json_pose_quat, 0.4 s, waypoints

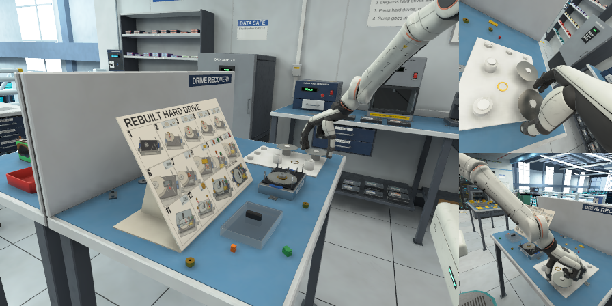R 518 -565 47, 1 0 -100, 87 -50 1, 103, tips 22 4 177, 33 128 178, 9 129 178, -14 57 94, -30 56 85. Base. Camera 340 571 369, 44 -85 -31, -88 -47 4
{"arm": {"position": [0.518, -0.565, 0.047], "rotation": [0.004, 0.865, 0.502, 0.004], "gripper": 0.103, "thumb": [0.022, 0.004, 0.177], "index": [0.033, 0.128, 0.178], "middle": [0.009, 0.129, 0.178], "ring": [-0.014, 0.057, 0.094], "little": [-0.030, 0.056, 0.085]}, "base": [0.000, 0.000, 0.000]}

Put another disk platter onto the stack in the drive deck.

{"arm": {"position": [0.518, -0.565, 0.044], "rotation": [0.005, 0.865, 0.501, 0.003], "gripper": 0.101, "thumb": [0.022, 0.007, 0.177], "index": [0.033, 0.125, 0.178], "middle": [0.009, 0.126, 0.178], "ring": [-0.014, 0.058, 0.094], "little": [-0.030, 0.055, 0.084]}}
